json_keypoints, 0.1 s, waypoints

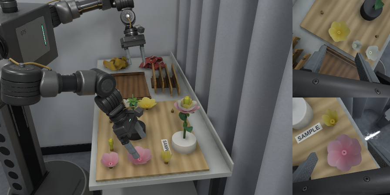R 669 -286 103, 49 1 -87, 2 -100 0, 107. L 556 158 237, 27 -37 -89, -80 -60 1, 62. Camera 861 -1044 766, -18 84 -51, 98 21 -1
{"right": {"points": [610.0, -286.8, 207.0, 667.7, -222.5, 102.3, 670.5, -349.5, 102.9]}, "left": {"points": [523.8, 202.3, 343.4, 523.5, 133.7, 236.7, 588.8, 183.0, 236.3]}}

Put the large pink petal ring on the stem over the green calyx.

{"right": {"points": [610.1, -287.2, 198.4, 668.5, -222.8, 94.1, 671.3, -349.8, 94.5]}, "left": {"points": [522.7, 201.0, 343.2, 523.3, 132.8, 236.2, 588.6, 182.3, 236.5]}}
